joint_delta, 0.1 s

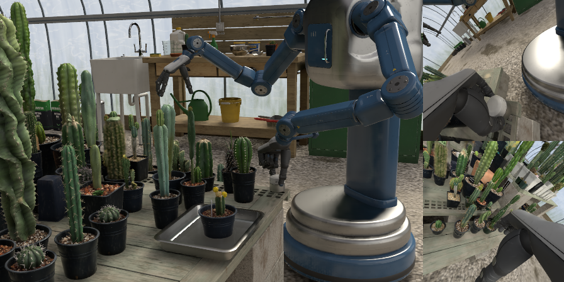R joints 7 45 23 107 49 -88 -3, 630 -625 798, 0 0 -100, 100 0 0, 136, tips 21 -15 175, 30 148 177, 6 149 178, -18 150 173, -40 147 146. L joints 38 53 -81 116 68 -42 -40, 441 116 511, 7 -1 -100, 8 100 0, 36, tips 21 -26 176, 21 -102 177, 9 -64 89, -14 -61 79, -31 -60 72. Torso joints 234. Camera 1329 1724 1101, -34 -91 -23, -93 36 -3

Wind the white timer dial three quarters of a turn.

R500500500501500499500500 L503502502504504496501501t500501500i500499500m500501501r500500500l501501500
